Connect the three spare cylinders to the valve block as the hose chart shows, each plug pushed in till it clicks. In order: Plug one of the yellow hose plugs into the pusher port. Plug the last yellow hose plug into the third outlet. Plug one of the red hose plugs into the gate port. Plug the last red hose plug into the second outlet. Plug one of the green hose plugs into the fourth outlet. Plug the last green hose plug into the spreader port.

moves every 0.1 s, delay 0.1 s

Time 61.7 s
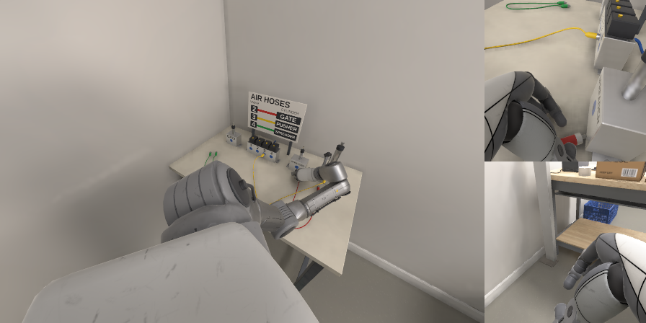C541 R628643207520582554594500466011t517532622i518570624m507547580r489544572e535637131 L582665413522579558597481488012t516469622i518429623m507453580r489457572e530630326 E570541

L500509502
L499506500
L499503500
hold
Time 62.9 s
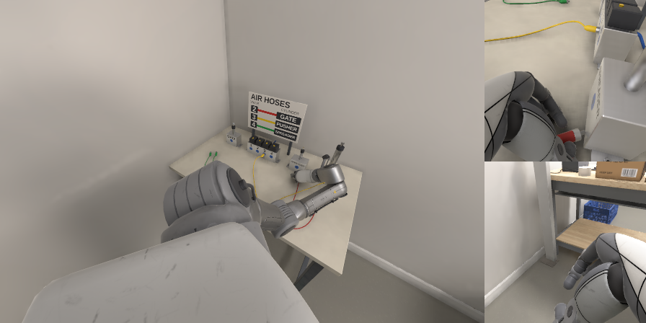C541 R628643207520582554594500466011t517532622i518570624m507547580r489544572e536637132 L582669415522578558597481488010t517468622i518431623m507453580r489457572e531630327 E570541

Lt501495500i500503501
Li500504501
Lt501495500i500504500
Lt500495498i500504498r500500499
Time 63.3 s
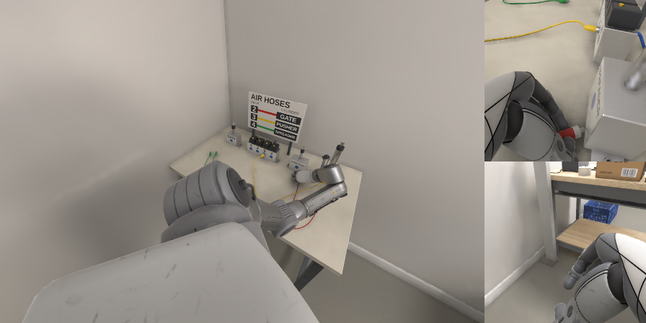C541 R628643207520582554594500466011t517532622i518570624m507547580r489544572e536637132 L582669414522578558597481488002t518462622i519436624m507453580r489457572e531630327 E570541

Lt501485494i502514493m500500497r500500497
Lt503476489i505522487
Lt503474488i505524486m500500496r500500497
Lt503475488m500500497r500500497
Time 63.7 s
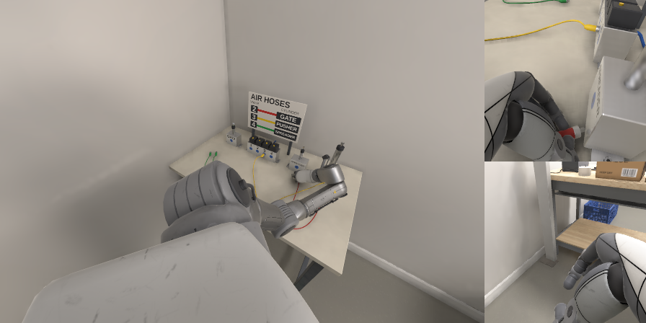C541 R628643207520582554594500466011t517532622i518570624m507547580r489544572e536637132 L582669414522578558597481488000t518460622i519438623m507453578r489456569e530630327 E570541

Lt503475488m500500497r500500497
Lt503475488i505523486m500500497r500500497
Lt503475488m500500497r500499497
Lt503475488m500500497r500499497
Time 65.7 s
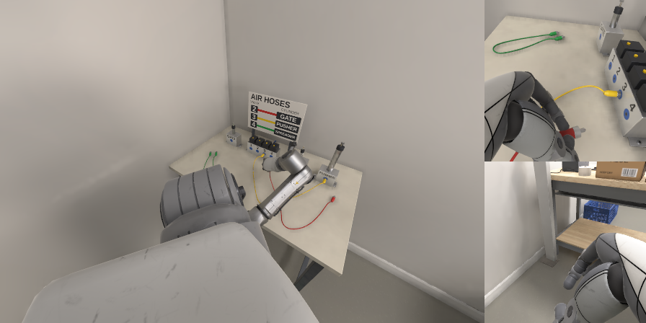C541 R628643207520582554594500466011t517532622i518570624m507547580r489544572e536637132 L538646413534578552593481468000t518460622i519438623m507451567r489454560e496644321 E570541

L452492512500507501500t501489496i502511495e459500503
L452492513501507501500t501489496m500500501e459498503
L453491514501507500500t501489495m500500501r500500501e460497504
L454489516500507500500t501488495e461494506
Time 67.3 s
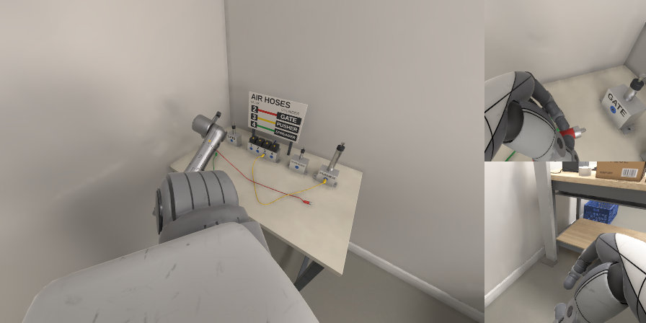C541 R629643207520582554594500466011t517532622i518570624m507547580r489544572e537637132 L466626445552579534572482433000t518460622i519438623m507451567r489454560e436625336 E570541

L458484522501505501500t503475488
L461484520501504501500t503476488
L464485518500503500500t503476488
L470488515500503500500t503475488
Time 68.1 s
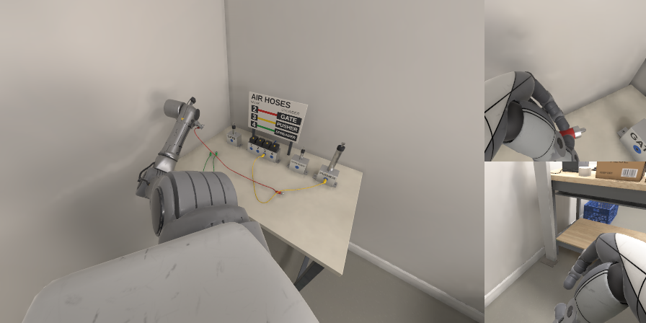C541 R629643207520582554594500466011t517532622i518570624m507547580r489544572e537637131 L438615461555579528564483425000t518460622i519438623m507451567r489454560e424607345 E570541

L498498500500500500500t502484493i503515492m500500499r500499499
Lt501489496i502510495
Lt501489496
Lt501489496m500500501r500500501
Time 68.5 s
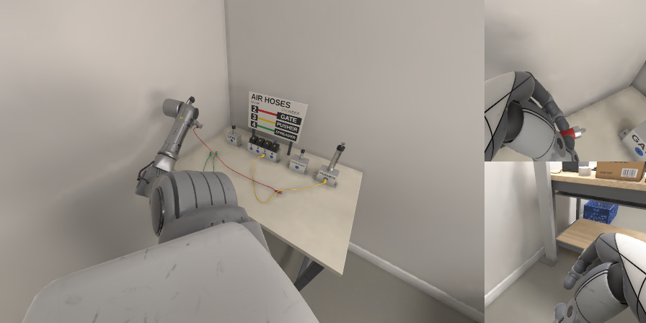C541 R629643207520582554594500466011t517532622i518570624m507547580r489544572e537637131 L437615461555579528563483425000t518460622i519437623m507451567r489453559e424606346 E570541

hold
hold
L500499498
hold
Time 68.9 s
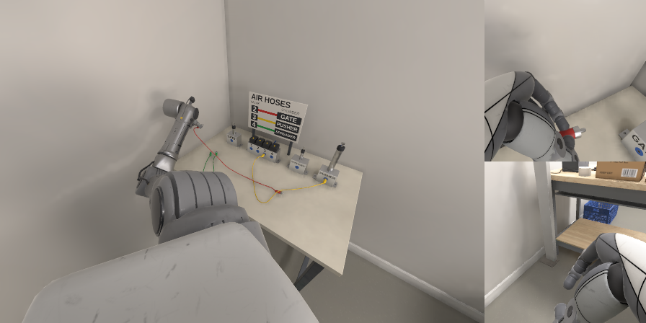C541 R629643207520582554594500466011t517532622i518570624m507547580r489544572e537637131 L437615461555579528563483425000t518460622i519437623m507451568r489453560e424606345 E570541

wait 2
L500494499
L500488499
L500480500
L500472500
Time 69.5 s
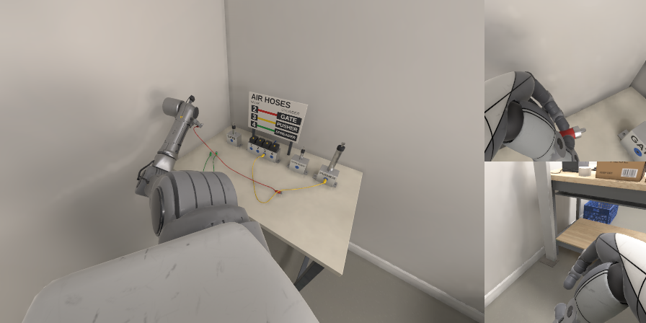C541 R629643207520582554594500466011t517532622i518570624m507547580r489544572e537637131 L438613461555579528563483425000t518460622i519437623m507451568r489453560e424605346 E570541

L500464501
L499461501
L499462501
L500467500e495480509
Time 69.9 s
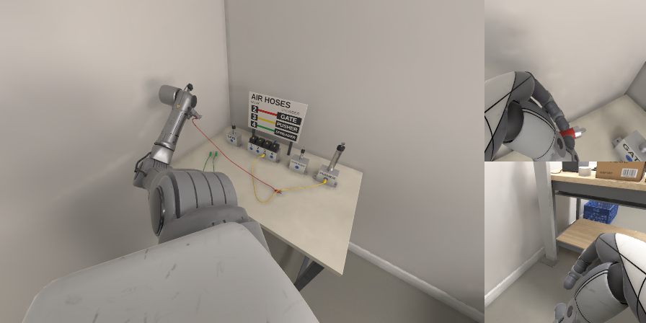C541 R629643207520582554594500466011t517532622i518570624m507547580r489544572e537637131 L438599462555579528564483425000t518460622i519437623m507451568r489453560e423599350 E570541

L500477500
L499486499
L499492499
hold
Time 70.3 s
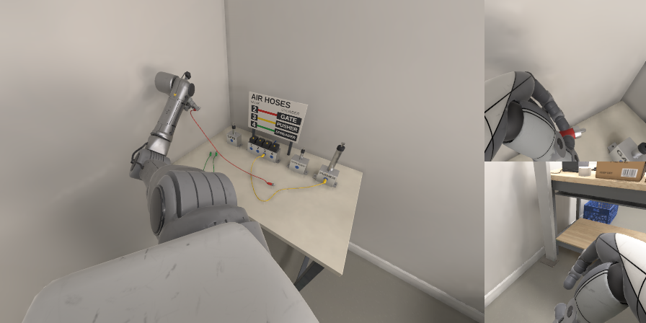C541 R629643207520582554594500466011t517532622i518570624m507547580r489544572e537637131 L438589463555579528563483425000t518460622i519437623m507451568r489453560e421592353 E570541

hold
hold
hold
hold
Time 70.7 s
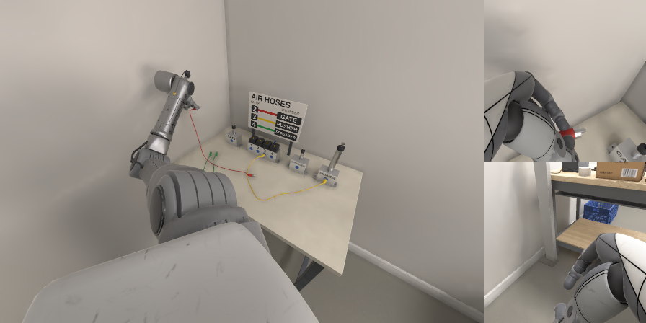C541 R629643207520582554594500466011t517532622i518570624m507547580r489544572e537637131 L438589463555579528563483425000t518460622i519437623m507451568r489453560e421592353 E570541

hold
hold
hold
hold
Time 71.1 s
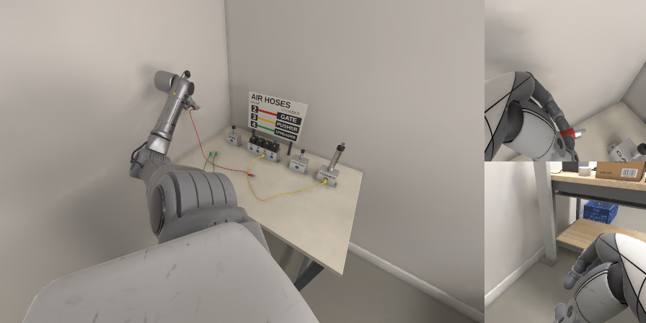C541 R629643207520582554594500466011t517532622i518570624m507547580r489544572e537637131 L438589463555579528563483425000t518460622i519437623m507451568r489453560e421592353 E570541

hold
L504499497
L509499495
L517500491
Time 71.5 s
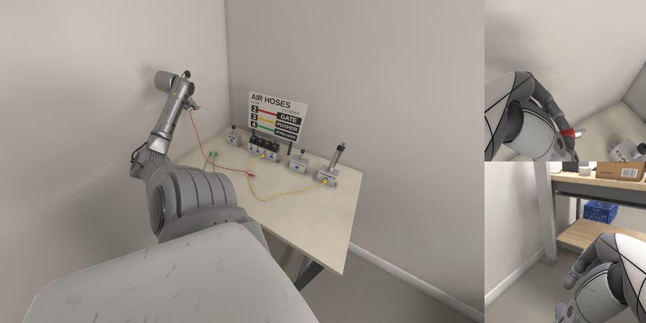C541 R629643207520582554594500466011t517532622i518570624m507547580r489544572e537637131 L438589462555579528563483425000t518460622i519437623m507451568r489453560e421592353 E570541

L525501487500499500500
L535502483t502487494i502512494
L542503480499499500500t502485493i503514493
L546503478499499500500t502482492i503517491
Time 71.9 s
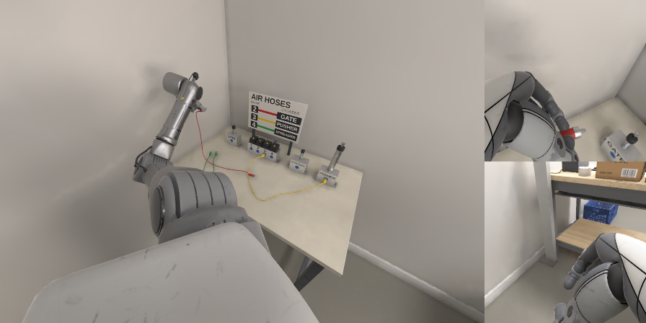C541 R629643207520582554594500466011t517532622i518570624m507547580r489544572e537637131 L449590458554579529565483426000t518460622i519437623m507451568r489453560e423597352 E570541

L546503478499499500500t502480491i503519489e509511501
L546503478499498500500t503478489i502521487
L546503478t504475487i501523485
L546503479499499500500t504475487
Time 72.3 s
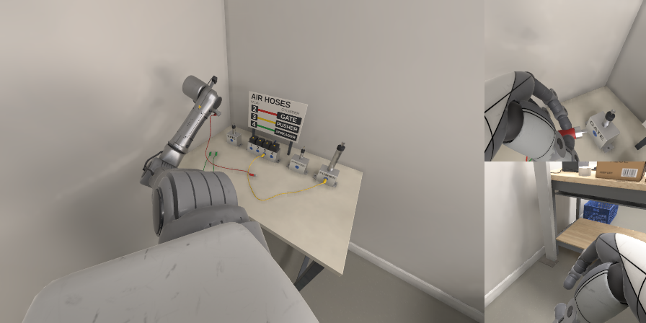C541 R629642207520582554594500466011t517532622i518570624m507547580r489544572e537637131 L466591450553579530567483427000t518460622i522438623m507451568r489453560e428602352 E570541

L545506479499498500500t504475487i505522486
L545511481499498500500t504475487e517507506
L544517484499498501500t504475487e517507506
L539525489499498501500t504475487e518511503
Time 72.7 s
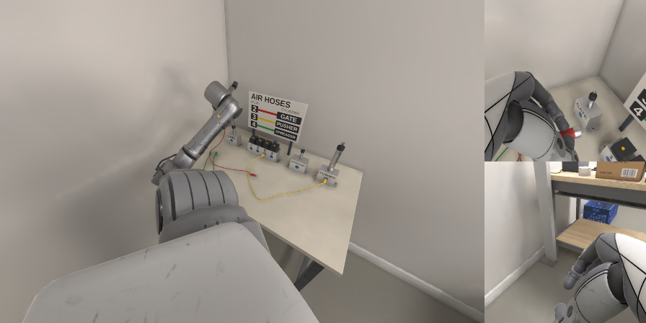C541 R629642207520582554594500466011t517532622i518570624m507547580r489544572e537637132 L486594441552579532569483430000t518460622i519438623m507451568r489453560e435606354 E570541

L533533495498498500500t503477489i504521488e517514499
L525540501t503480491i504518490e514515495
L517544506499498500500t502485494i502513494m500500499r500500499e511516492
L508546511t502487495i502511495e508515491
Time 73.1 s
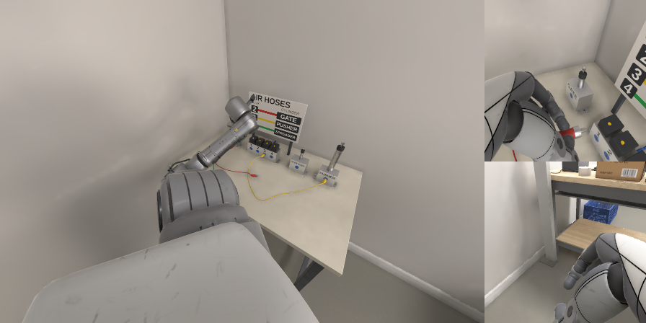C541 R629643207520582554594500466011t517532622i518570624m507547580r489544572e536637132 L503609439550581532572482433000t518460622i519438623m507451568r489453560e442612354 E570541

L502545514500498500500t503485493i503514493e506513491
L496545517500497500500t503482492i503516491e505512491
L490543520500497500500t503480490i503519489m500500501r500500501e504509493
L483540522500497500500t503477489i504521488e502506495
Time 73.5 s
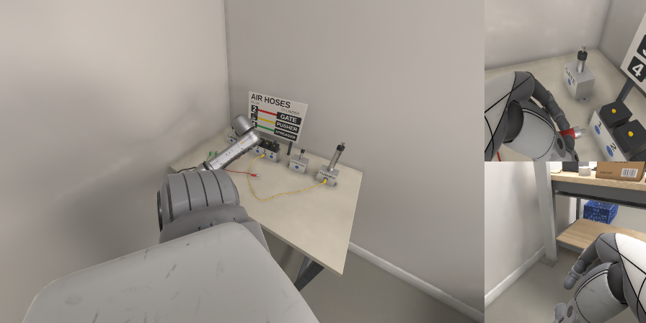C541 R629643207520582554594500466011t517532622i518570624m507547580r489544572e536637131 L505629445548582533574482436000t518460622i519437623m507451567r489453559e445618351 E570541

L477535524t504475487i505523486e500503497
L470529525500498501500t504475487e498499500
L464523526500497501500t504475488e496496502
L460516527501497500500t504475487e495493505
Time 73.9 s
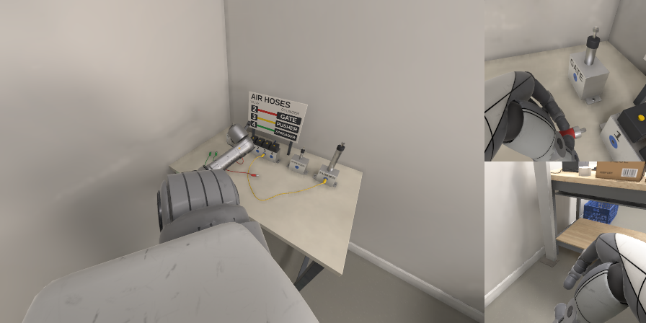C541 R629643207520582554594500466011t517532622i518570624m507547580r489544572e536637131 L497646455546582533576482438000t518460622i519438623m507451568r489453560e445619350 E570541

L459512528501497500500t504475487e496490507
L460511530e500488511
L463511532500498501500e505487515
L473511531500498501500e513488519
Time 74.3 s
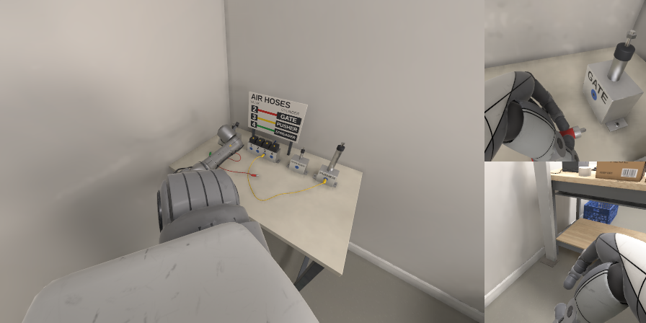C541 R629643207520582554594500466011t517532622i518570624m507547580r489544572e536637131 L482652466545582534578482440000t518460622i519438623m507451568r489453560e444615353 E570541

L484511530e520489520
L495508525501498500500e523491518
L502506519e523492515
L503503512
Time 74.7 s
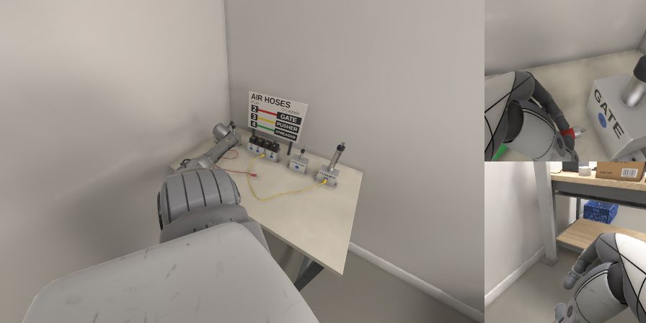C541 R629642207520582554594500466011t517532622i518570624m507547580r489544572e537637131 L474659481545583534579481442000t518460622i519438623m507451568r489453560e452610361 E570541

L502501506
L500498503t504477489i505521488
Lt503483492i503516491m500500499r500500499
L499498499t502488495i502510495
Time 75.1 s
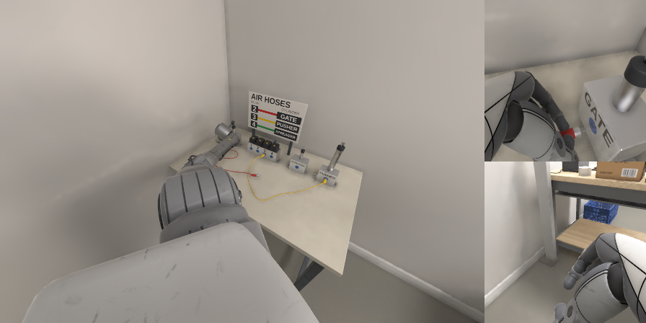C541 R629643207520582554594500466011t517532622i518570624m507547580r489544572e536637131 L475660485544583535580482442000t518460622i519438623m507451568r489453560e457608365 E570541

hold
hold
L501499501499501501500m500500501r500500501
L502499503498501501500
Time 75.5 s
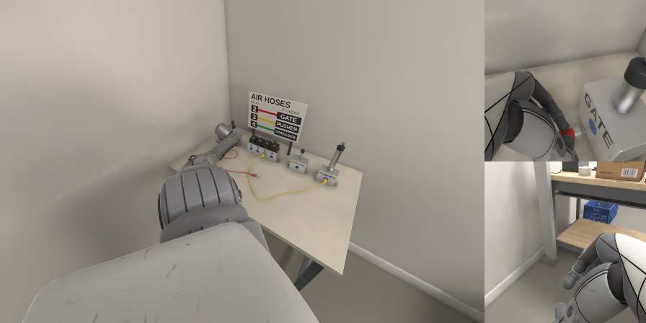C541 R629643207520582554594500466011t517532622i518570624m507547580r489544572e536637131 L475660485544583535580482443000t518460622i519437623m507451567r489453559e457608365 E570541

L502498503499501501500
L501498502
L502498502500500500500
L502498502
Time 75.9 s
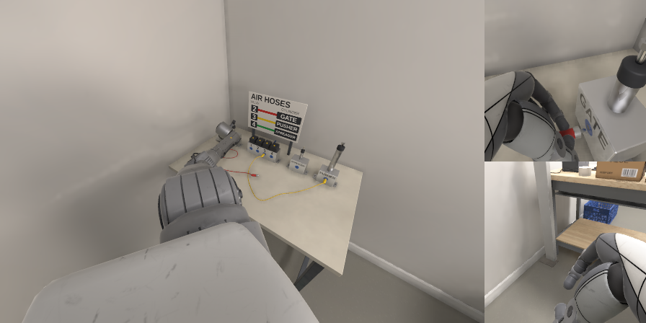C541 R629643207520582554594500466011t517532622i518570624m507547580r489544572e536637131 L476660486543584533579482442000t518460622i519437623m507451568r489453560e460606367 E570541

L502498503
L502498503
L503498503i502512494
L504499503t503485494i503514493
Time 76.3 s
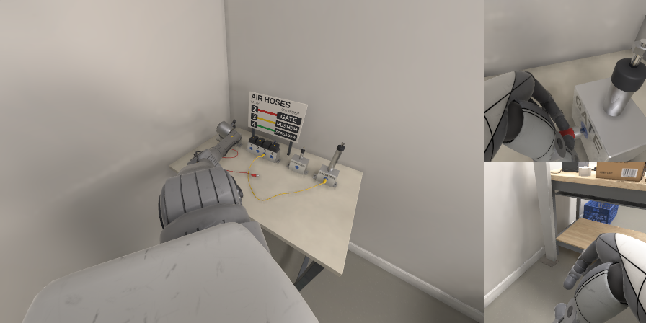C541 R629643207520582554594500466011t517532622i518570624m507547580r489544572e536637131 L476660488543584533579482442000t518460622i519437623m507451568r489453560e462605368 E570541

L504499504t503482492i503516491
L506499506t503480491i503518490
L507498507t504477489i504520488
L507498507t504475488i505522487
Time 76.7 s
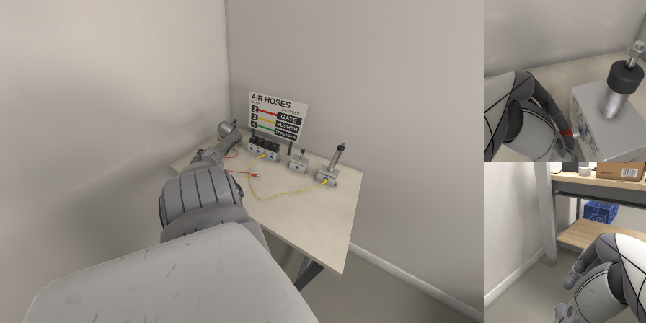C541 R629643207520582554594500466011t517532622i518570624m507547580r489544572e537637132 L477660490543584533580482442000t518460622i519437623m507451568r489453560e466604370 E570541

Lt503475488i503523486
Lt503475488
Lt503475487
Lt503475487
Lt503475488
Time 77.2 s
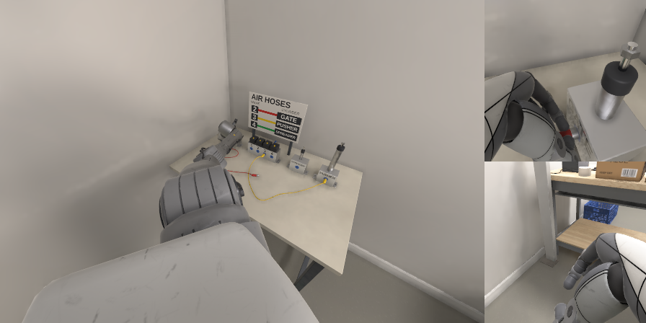C541 R629643207520582554594500466011t517532622i518570624m507547580r489544572e537637132 L478660491543584533580482442000t518460622i519438623m507451568r489453560e468603372 E570541

Lt503475488
L504498502t503475488
L502498500t503475488
L501499499t503475488
L501499498t503475488
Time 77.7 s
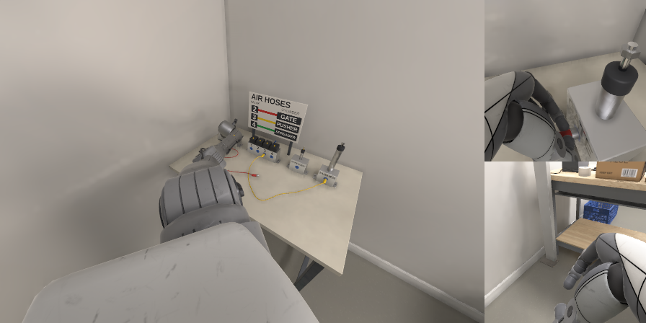C541 R629643207520582554594500466011t517532622i518570624m507547580r489544572e537637132 L478660490543584533580482442000t518460622i519438623m507451568r489453560e467603371 E570541

L501498498t503475488
Lt503475488
Lt503475488
L501499498t503475487
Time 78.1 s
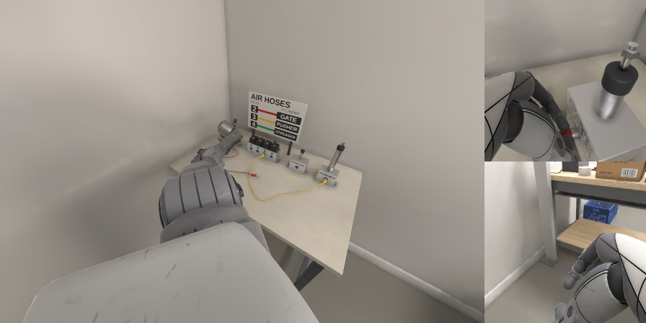C541 R629643207520582554594500466011t517532622i518570624m507547580r489544572e536637131 L478660490543584533580482442000t518460623i519437623m507451568r489453560e466604370 E570541

Lt502481491i503518490
Lt501494497i501507497
Lt500501500i499500500
Li499499500
Lt500501500
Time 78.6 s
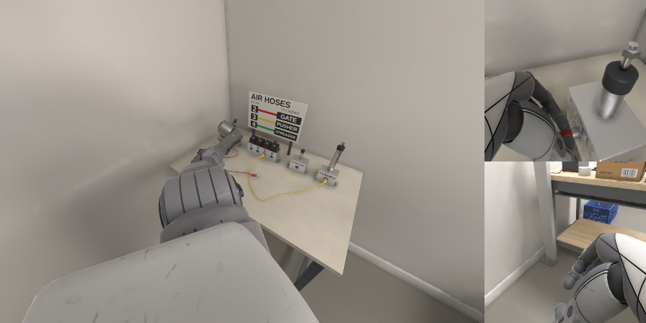C541 R629643207520582554594500466011t517532622i518570624m507547580r489544572e536637131 L478660490543584533580482442001t518461622i519436623m507451568r489453560e465604370 E570541

Lt500501500i500499500
Lt499503500i500497500
Lt499508500i500494500m500501504r500502503
Li499493500m500502507r500501505
Lt499504500i499496500m500502508r500501506
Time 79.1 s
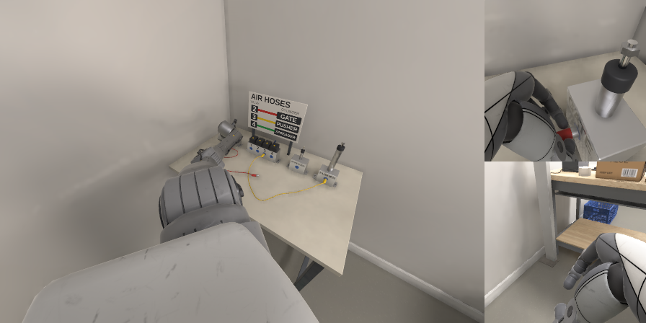C541 R629643207520582554594500466011t517532622i518570624m507547580r489544572e536637131 L478660490543584533579482442008t517466622i519431623m507452570r489454562e465604370 E570541

Li499500500m500500507r500501506
L499495499i500502500m500500505r500501505
L499491498r500502504
L497485495m500500502
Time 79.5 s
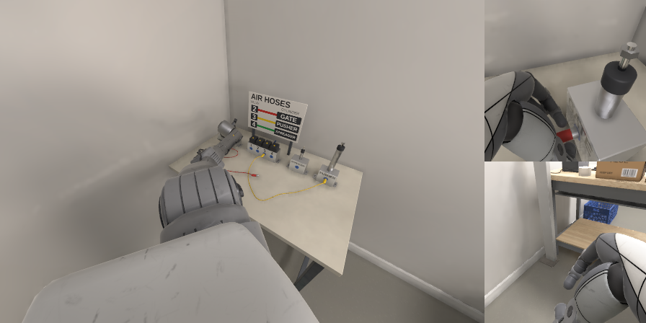C541 R629643207520582554594500466011t517532622i518570624m507547580r489544572e536637131 L478660490543584533579482442011t517468622i518429624m507453578r489455569e465604370 E570541

L494481492
L492479488
L489480484
L487481481
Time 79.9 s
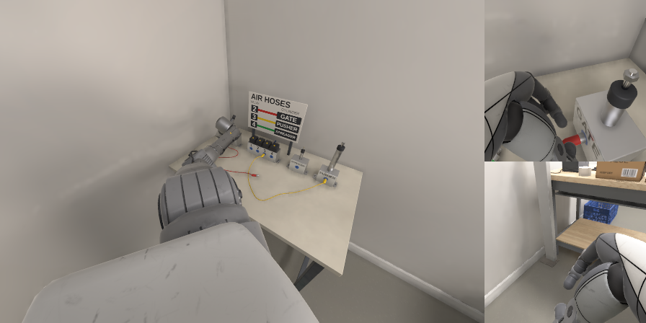C541 R629643207520582554594500466011t517532622i518570624m507547580r489544572e536637131 L476653487543584533580482442011t517468622i518430624m507453580r489457571e458605367 E570541

L486483480
L489488484
L494493490
L498497495
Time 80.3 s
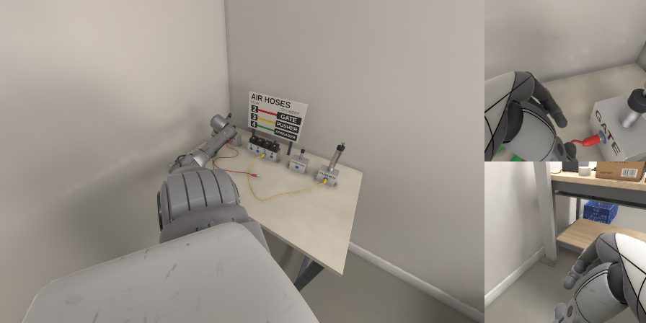C541 R629643207520582554594500466011t517532622i518570624m507547580r489544572e537637131 L471646479543584533580482442011t517468622i518430624m507453580r489457571e447607362 E570541

L499498498
hold
L499498499
hold
hold
